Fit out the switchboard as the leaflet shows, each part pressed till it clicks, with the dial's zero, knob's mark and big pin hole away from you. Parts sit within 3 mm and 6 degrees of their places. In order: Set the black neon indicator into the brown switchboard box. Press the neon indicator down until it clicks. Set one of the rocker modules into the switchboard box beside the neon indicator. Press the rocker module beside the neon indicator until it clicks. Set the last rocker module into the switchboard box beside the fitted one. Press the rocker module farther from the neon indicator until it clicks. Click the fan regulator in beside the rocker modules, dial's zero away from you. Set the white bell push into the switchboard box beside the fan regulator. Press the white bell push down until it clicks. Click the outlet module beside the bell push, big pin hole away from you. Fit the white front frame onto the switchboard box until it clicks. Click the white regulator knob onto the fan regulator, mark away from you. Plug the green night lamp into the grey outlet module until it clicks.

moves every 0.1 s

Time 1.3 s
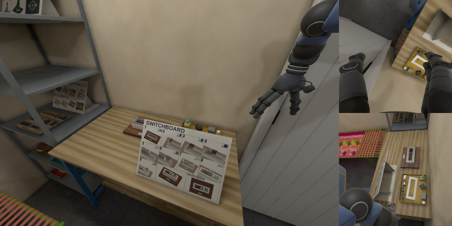C533 R619581374501600500400501495152t500408677i515590678m485590678e657469273 E497533

R499498499t500501500i500499500m500499500
R494501501t500509500i500491500m500491500
R487506503t500512500i500488500m500488500
R477513508t500511499i500489499m500489499
R468519513t500508499i500490499m500490499
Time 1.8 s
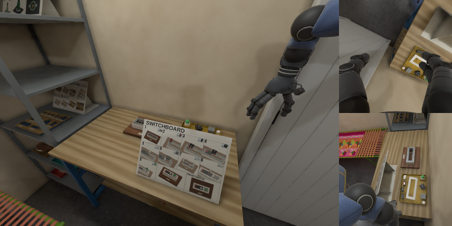C533 R613585377501600499400501495133t500421677i515577678m485577678e655469278 E497533

R460523516t500507500i500489500m500489500
R457525517t500506500i500488500m500488500
R455525517t500506500i500488500m500488500
R455525517t500507500i500488500m500488500
R455526517t500508500i500488500m500488500
